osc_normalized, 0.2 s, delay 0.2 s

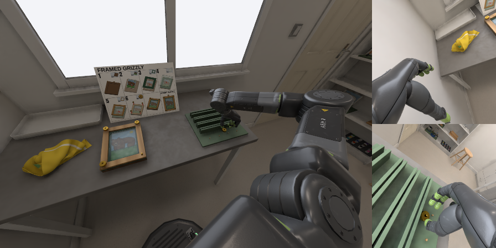R 349 -541 54, 0 0 -100, -35 -94 0, 31, tips 15 24 124, 24 70 125, 6 70 125, -10 41 66, -21 39 59. L 297 406 349, 0 0 -100, -100 0 0, 96, tips 15 12 123, 21 -106 124, 4 -106 125, -13 -107 122, -28 -104 102. Base. Head -36 41. Camera 109 -50 539, 55 -45 -71, -59 -81 6

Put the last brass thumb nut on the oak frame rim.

[0.000, 0.004, 0.003, 0.000, 0.000, 0.000, 0.35, 0.000, 0.000, 0.000, 0.000, 0.000, 0.000, 0.000, 0.000, 0.000, 0.000, 0.000, 0.000, 0.000, 0.000, 0.000, 0.000, 0.000, 0.000, 0.000, 0.000, 0.000, -1.00, 0.000, 0.000, 0.000, 0.000, 0.000, 0.000, 0.000, 0.000, 0.000, 0.000, 0.000, 0.000, 0.000, 0.000, 0.000, 0.000, 0.000, 0.000, 0.000, 0.000]
